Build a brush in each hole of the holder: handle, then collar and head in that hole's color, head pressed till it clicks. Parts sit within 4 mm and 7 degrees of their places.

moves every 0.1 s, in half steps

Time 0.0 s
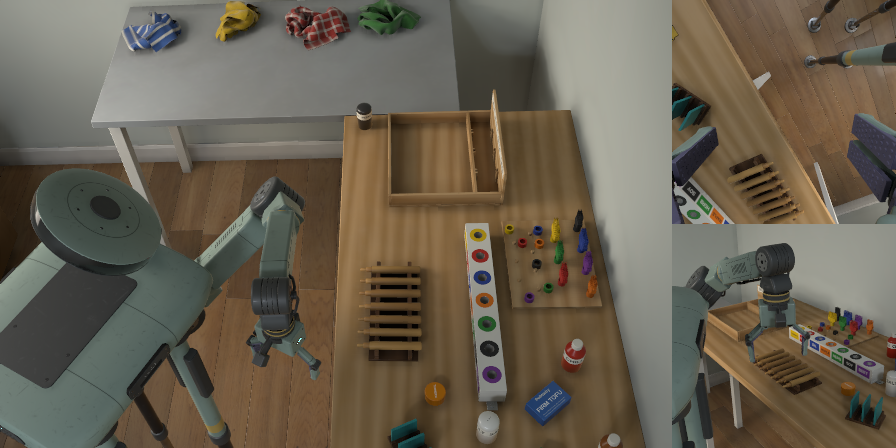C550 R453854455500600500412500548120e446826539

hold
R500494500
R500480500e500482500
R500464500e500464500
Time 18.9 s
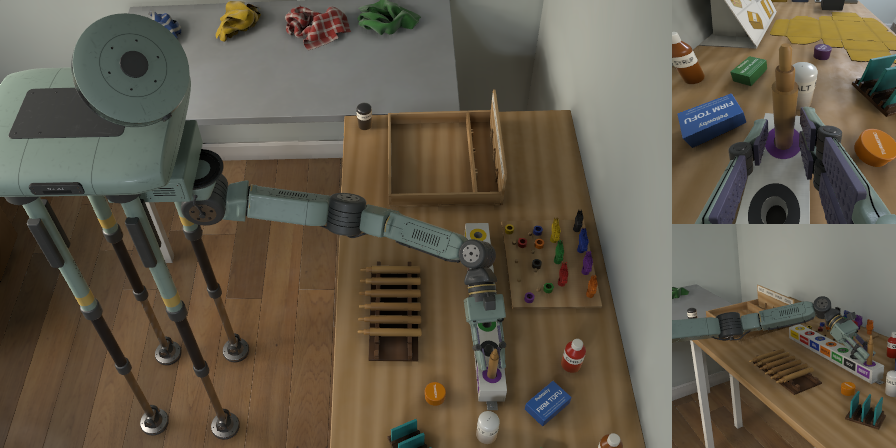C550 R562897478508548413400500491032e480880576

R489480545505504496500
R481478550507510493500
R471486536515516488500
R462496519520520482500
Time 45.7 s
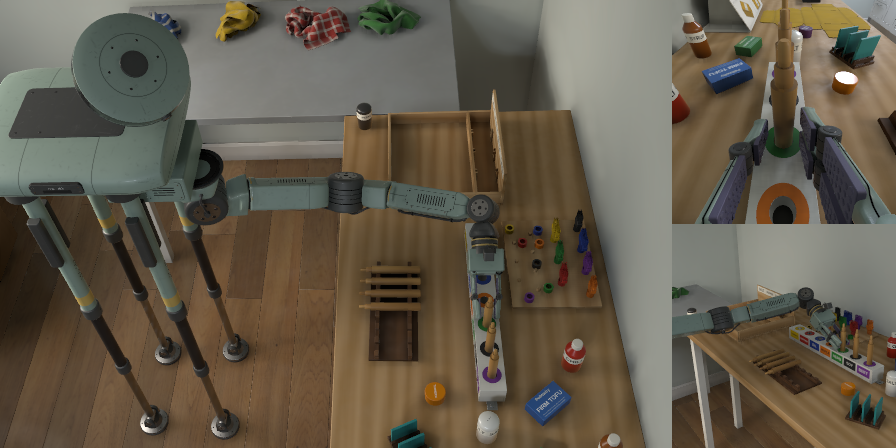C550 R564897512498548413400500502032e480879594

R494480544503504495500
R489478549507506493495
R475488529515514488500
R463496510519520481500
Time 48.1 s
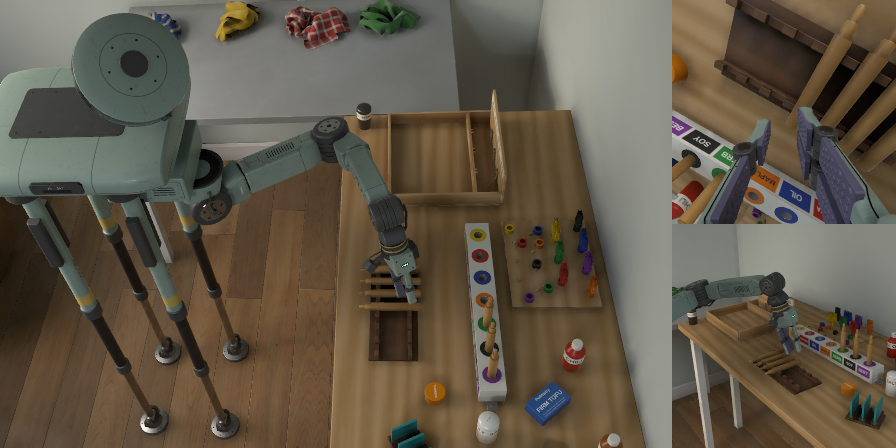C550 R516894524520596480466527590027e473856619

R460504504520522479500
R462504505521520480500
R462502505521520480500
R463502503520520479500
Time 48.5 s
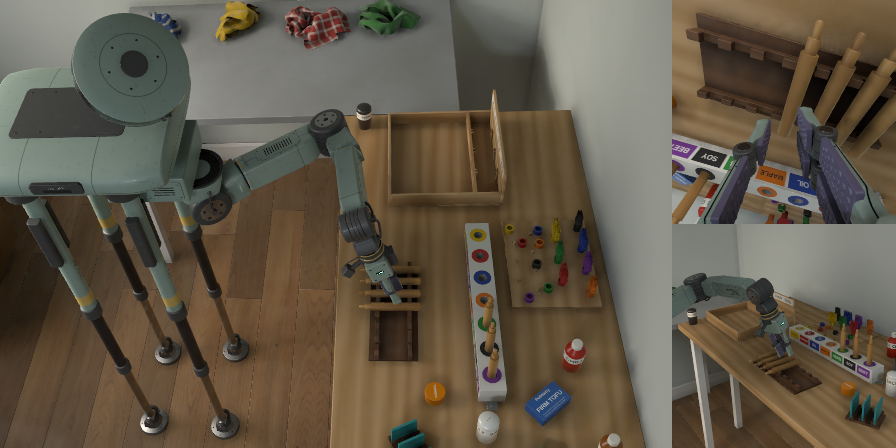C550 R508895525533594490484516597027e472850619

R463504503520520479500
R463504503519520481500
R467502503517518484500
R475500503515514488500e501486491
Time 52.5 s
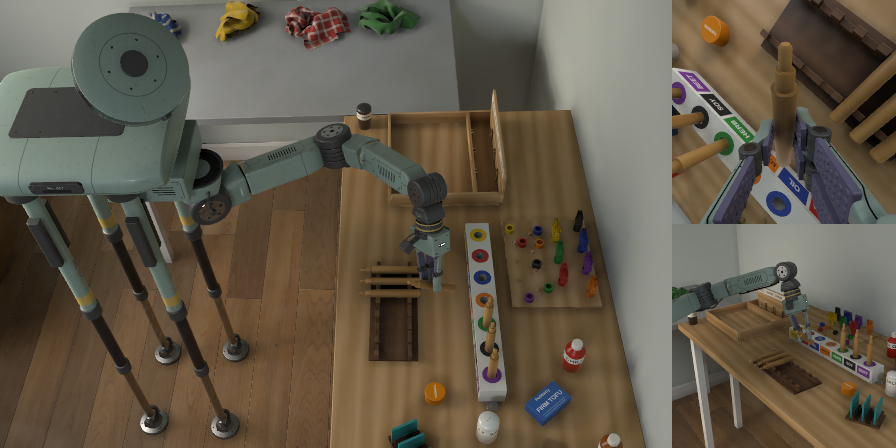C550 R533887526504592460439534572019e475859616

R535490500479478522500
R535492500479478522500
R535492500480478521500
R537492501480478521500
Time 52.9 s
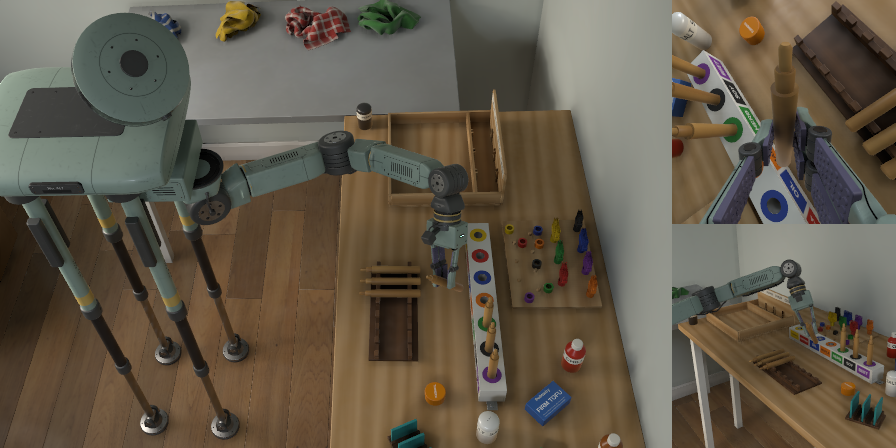C550 R541885526496584447423531555019e476862613

R537494501479478520500
R535496500477478521500
R535494500479478522500
R537496501479478522500
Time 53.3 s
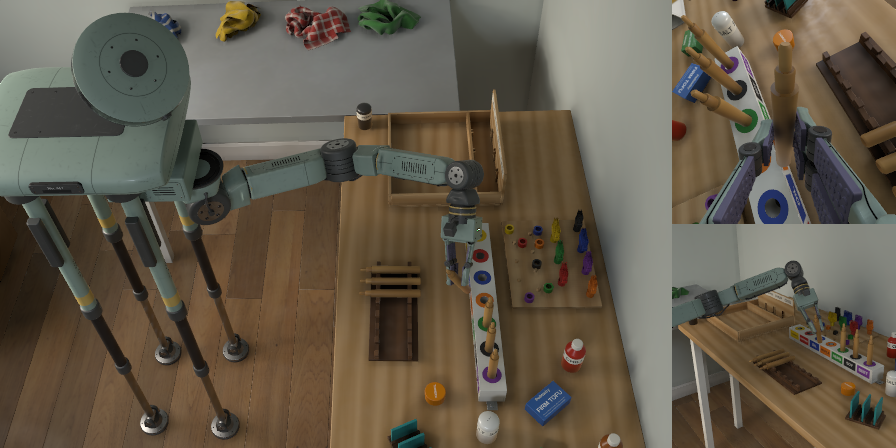C550 R549884527493574433410524537019e478866610

R537494501479478520500
R537494501480478521500
R537494501479478522500
R536496499479478522500
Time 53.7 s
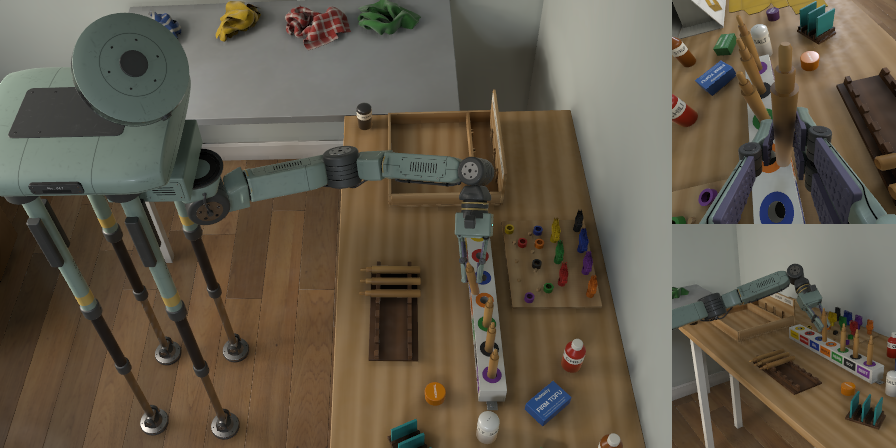C550 R557883527493561421403513519019e479868606

R537496501480478521500
R534494502481480519500
R528496501483484516500
R519504500489488510500
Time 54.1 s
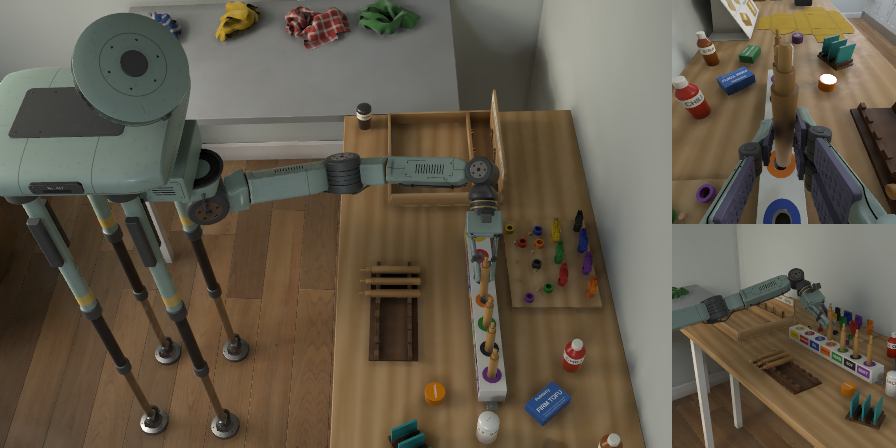C550 R563882527496551414400502505019e479870602

R509512501495494504500
R503508499499498502500
hold
R500500500
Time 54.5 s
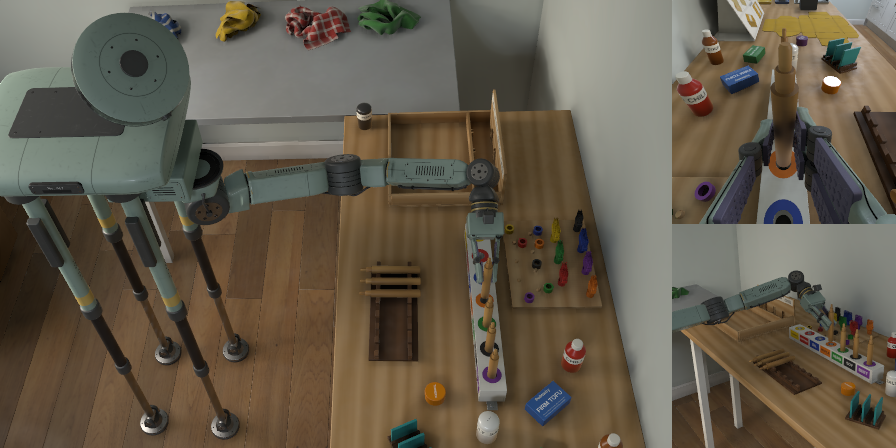C550 R564883527498549413400500502019e479871602

R500500500500500500500
R500500500
R500504500
R499508497
R499510497
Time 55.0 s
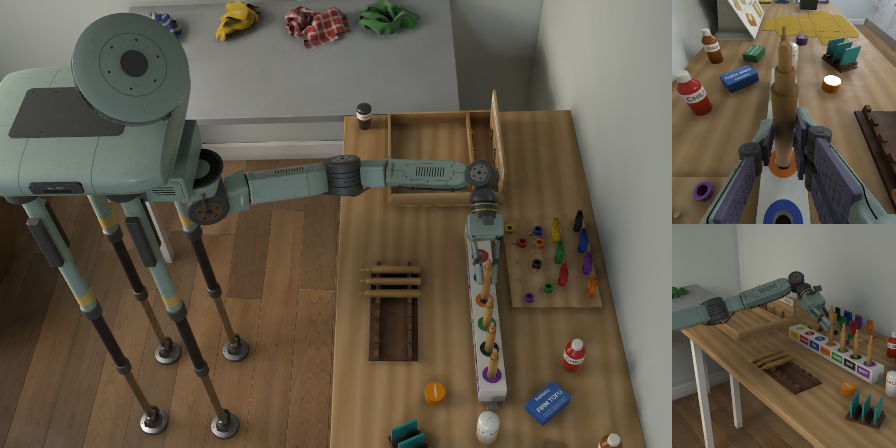C550 R564885527498549413400500502019e479872602

R500510500
R502510501
R500510500
R498510499
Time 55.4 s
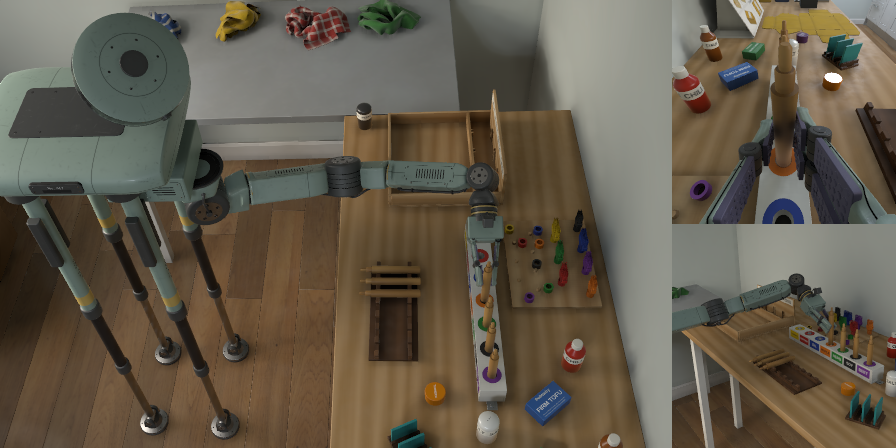C550 R564887527498549413400500502019e479873602

R500510500
R502512501
R502512501
R500510500
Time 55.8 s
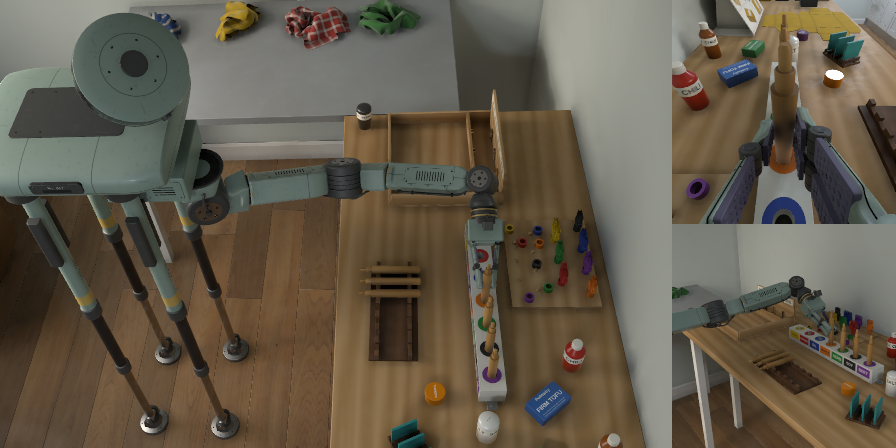C550 R564889527498548413400500502019e479875602

R499510502
R499510502
R500512500
R500512500
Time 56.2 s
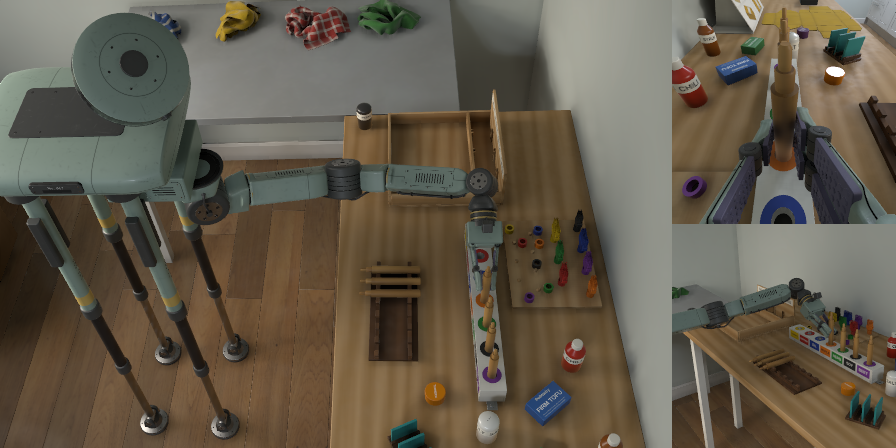C550 R564892527498549413400500502019e479876602

R500510500
R500510500
R500510500
R502510501
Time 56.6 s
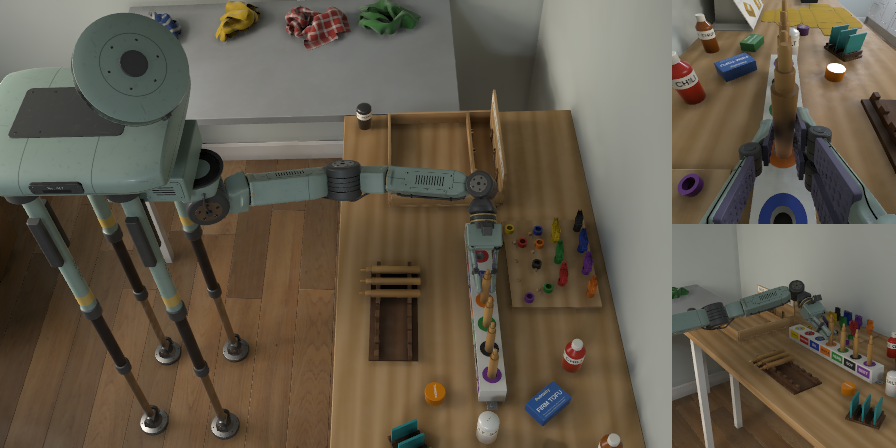C550 R564894527498549413400500502019e479877602

R502510501
R499512502
R499512502
R500510500
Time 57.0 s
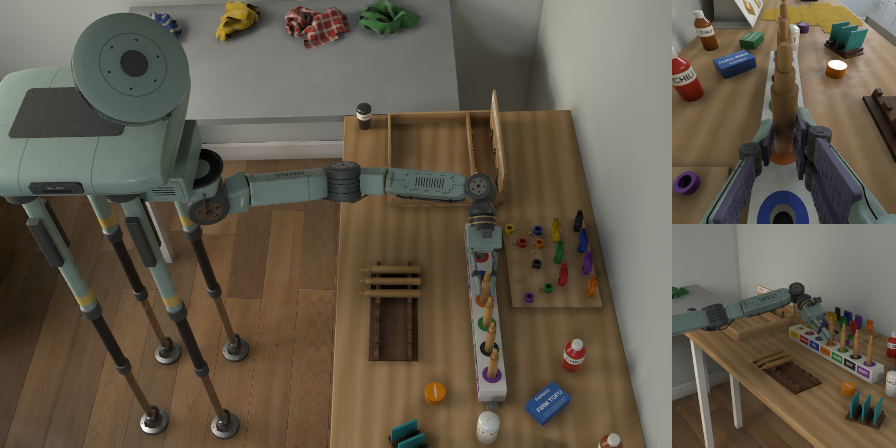C550 R564896527498548413400500503019e479878602

R500510500
R500512500
R502510501
R502506501
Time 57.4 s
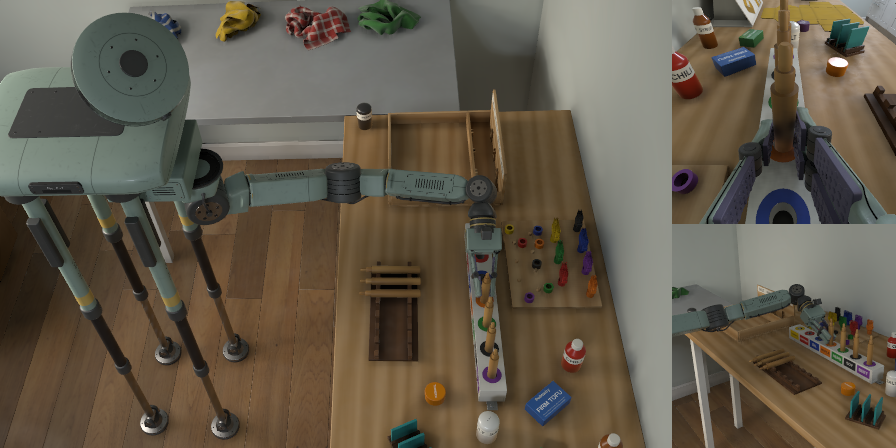C550 R564898527498548412400500503019e478879602

hold
hold
R500502500500500500500
hold
hold
hold
R500500500
hold
hold
hold
R500500500500500500513
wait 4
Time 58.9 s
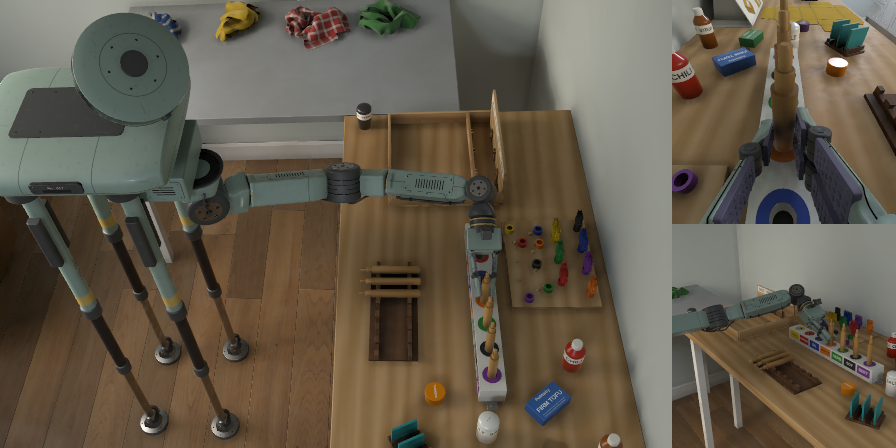C550 R564898527498548412400500503019e478879602

hold
hold
hold
R501500503
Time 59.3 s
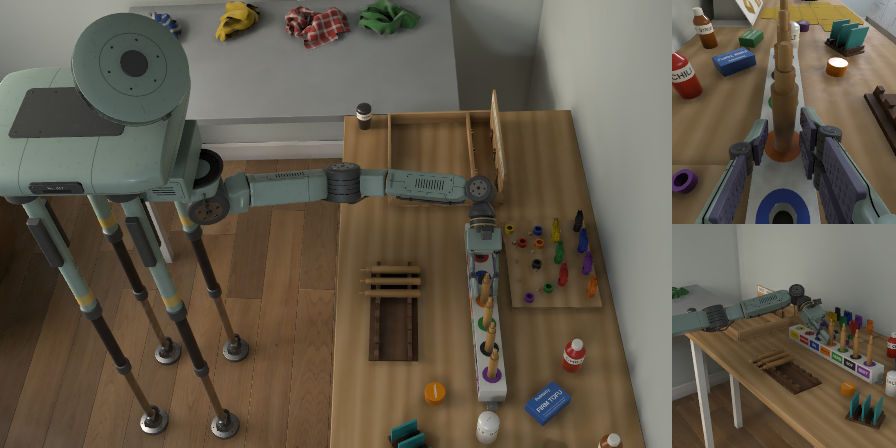C550 R564898527498548412400500503032e478879602

R500498512
R500494523
R496484540504502498500
R490476548507506493493
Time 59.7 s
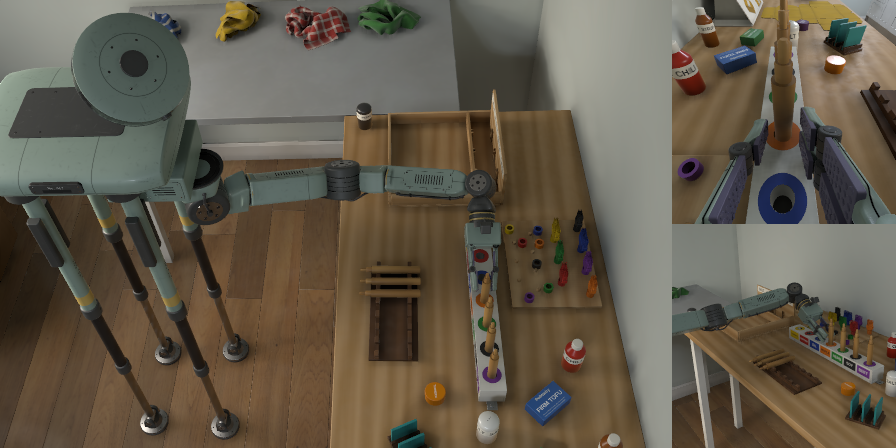C550 R564896532498549413400501503032e478878605

R475484529513514487500
R464496509518520483500
R459498498520522479500
R458498500521522478500
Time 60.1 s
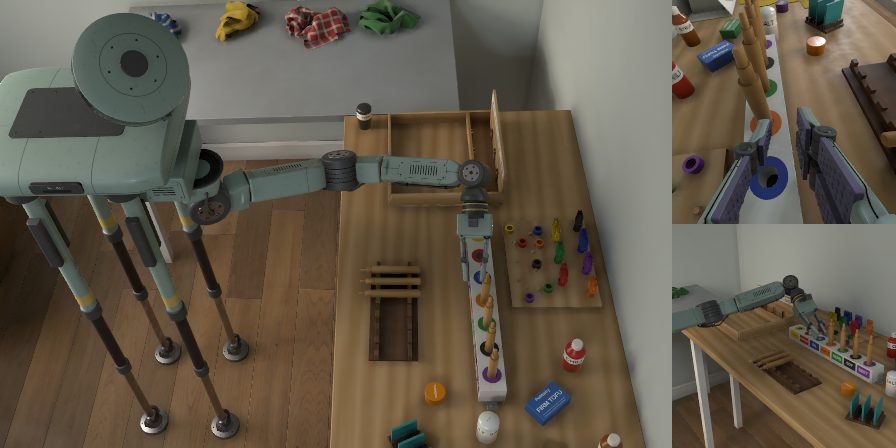C550 R557894536494559420402512516025e476876611

R460498501520520479500
R460500501520522479500
R460500501520522479500
R458498500521522478500
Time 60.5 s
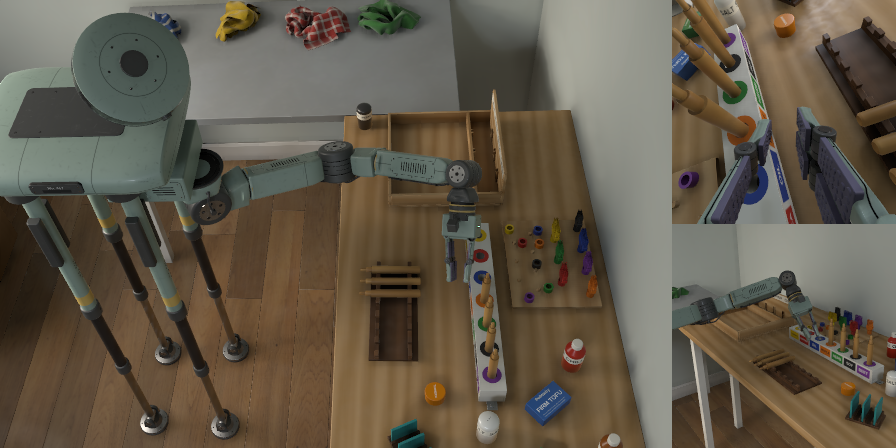C550 R548894536493572431409524534025e474874617

R461498499520520479500
R462498500521520480500
R462500500521522480500
R461498499520522479500
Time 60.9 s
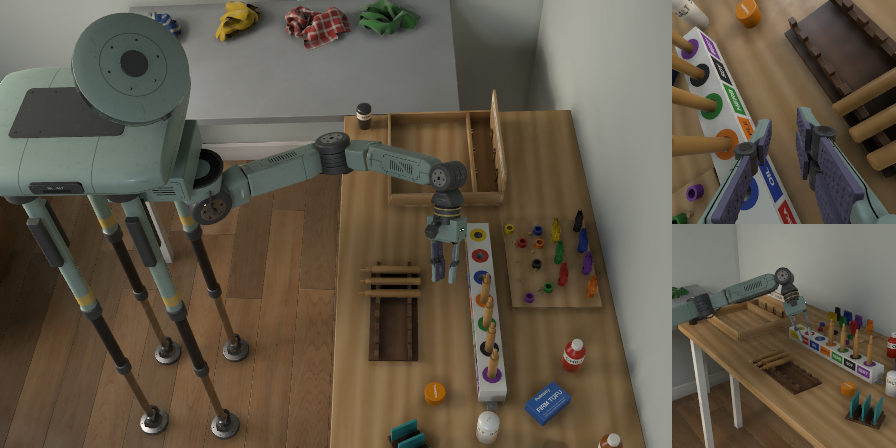C550 R540893536496583444420531552025e473870621

R460500501520522479500
R460500501520522479500
R461500499520520479500
R461500499520520479500
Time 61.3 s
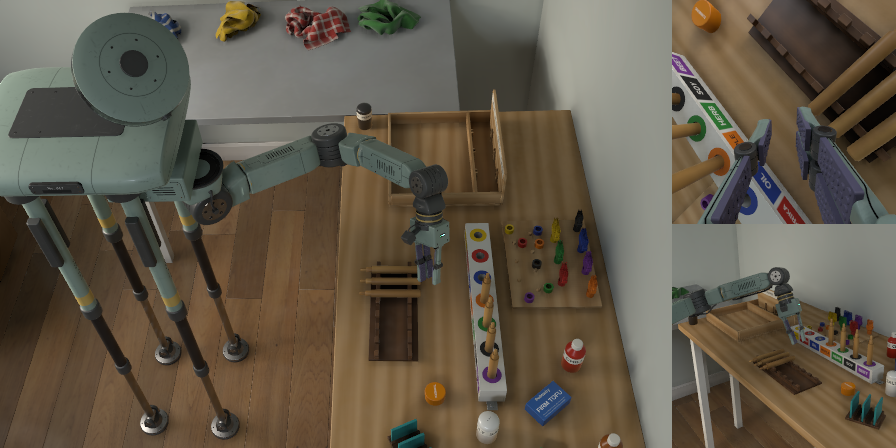C550 R531893536503590458435534568025e471866625

R462502500520522479500
R461502502521522480500
R460502501521522480500
R461504499520520479500
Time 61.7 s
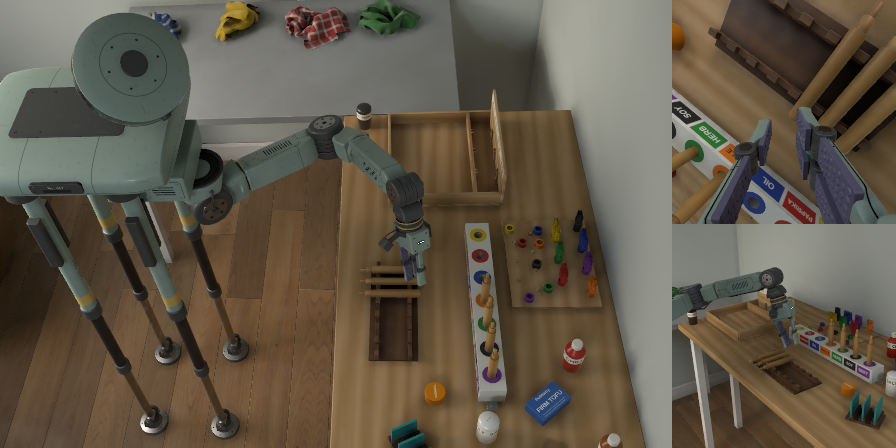C550 R522894536512595471453531582025e469861628

R461504499521522478500
R462504500520522479500
R462502500520520479500
R462502500520520479500
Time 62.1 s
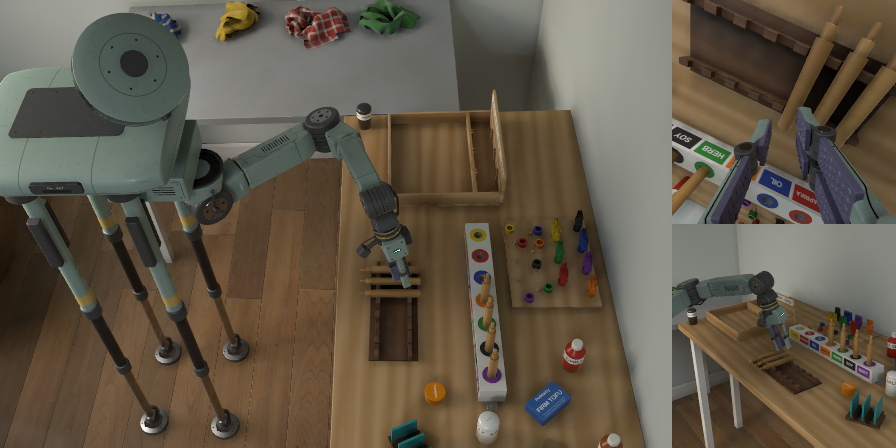C550 R514895536524595483471524593025e468856629

R461502499521522480500
R462504500521520480500
R463504499520520479500
R463502499520520479500
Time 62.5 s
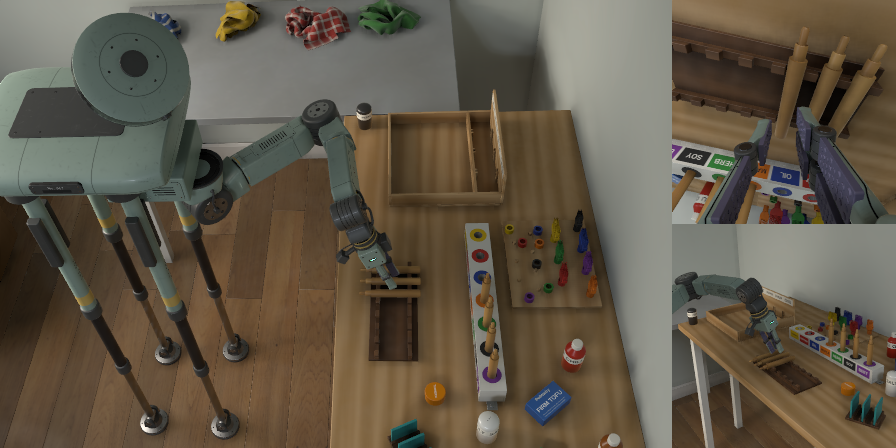C550 R507895536536593492487513598025e467849629

R465502500518518483500
R472502499514516485500
R479502499511512490500
R488500500506506494500
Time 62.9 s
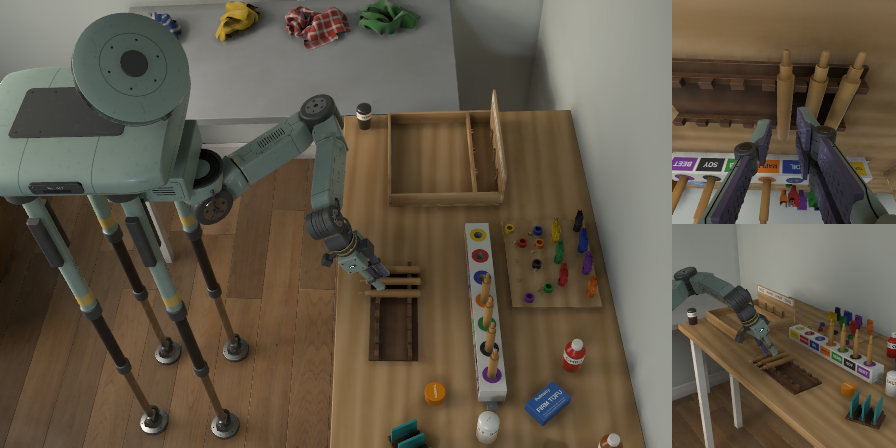C550 R499896536548588498502501600025e467844627

hold
hold
R500502500
R506512499
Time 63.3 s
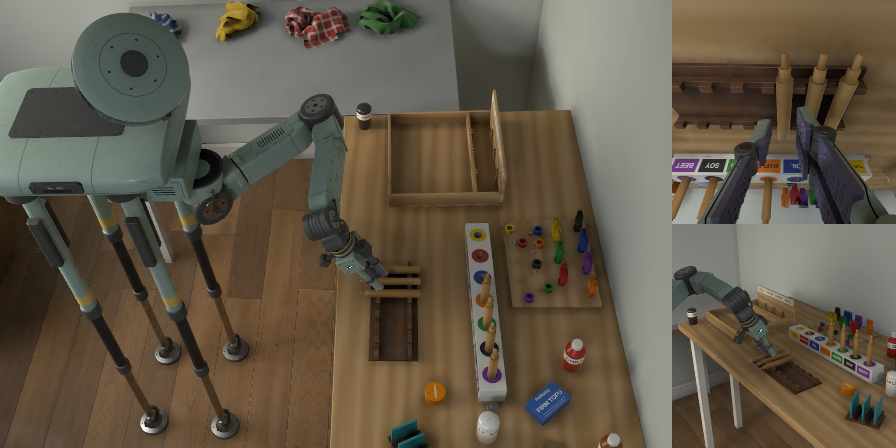C550 R499896536548587498503501600025e467844627

R513522498e506518499
R522536499e507526500
R528546501502502501500e507528500
R526544500
